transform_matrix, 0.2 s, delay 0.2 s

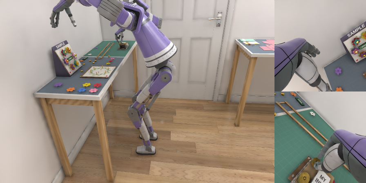R 318 -486 880, 0 0 -100, 96 28 0, 3, tips 15 33 125, 16 60 125, 7 43 74, -10 40 66. L 398 325 1180, 0 0 -100, -100 0 0, 96, tips 15 12 123, 21 -106 124, 4 -106 125, -13 -107 122. Base. Camera -210 1368 1346, 17 -86 -48, -98 -17 -5
right matrix: -0.279 0.960 -0.003 0.318 0.960 0.279 -0.003 -0.486 -0.002 -0.004 -1.000 0.880; gripper: 0.003; thumb: 0.015 0.033 0.125; index: 0.016 0.060 0.125; middle: 0.007 0.043 0.074; ring: -0.010 0.040 0.066
left matrix: -0.001 -1.000 0.000 0.398 -1.000 0.001 -0.001 0.325 0.001 0.000 -1.000 1.180; gripper: 0.096; thumb: 0.015 0.012 0.123; index: 0.021 -0.106 0.124; middle: 0.004 -0.106 0.125; ring: -0.013 -0.107 0.122
base: 0.000 0.000 0.000

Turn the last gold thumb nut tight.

right matrix: -0.912 0.410 0.007 0.319 0.410 0.912 0.000 -0.485 -0.007 0.003 -1.000 0.881; thumb: 0.016 0.033 0.125; index: 0.015 0.060 0.125; middle: 0.006 0.044 0.074; ring: -0.010 0.041 0.067
left matrix: -0.001 -1.000 -0.001 0.399 -1.000 0.001 0.000 0.325 0.000 0.001 -1.000 1.180
